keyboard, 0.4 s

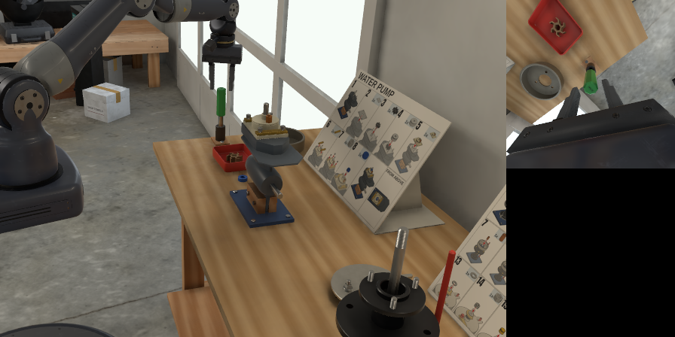R -70 519 1632, 0 100 -1, -100 0 7, 44. Base. Camera 700, 2 43 90, 100 -4 0

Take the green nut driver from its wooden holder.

> f36
